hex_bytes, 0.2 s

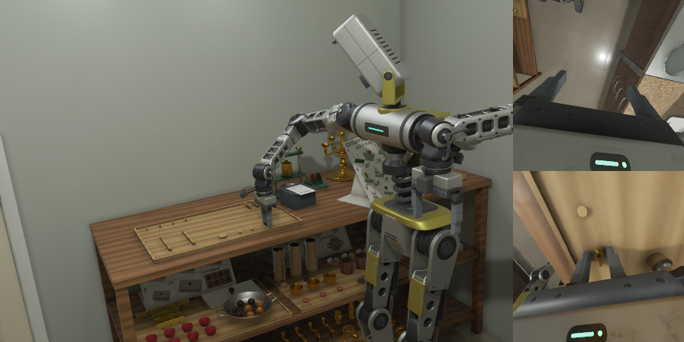R -22 751 1846, 1 100 1, -41 0 91, 30. L 378 475 1097, 0 100 0, 42 0 -91, 110. Base. Camera 774, -2 28 96, 100 9 0

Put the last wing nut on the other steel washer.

7FE8017FB8017FB81BF0C800800800800800800000800800800
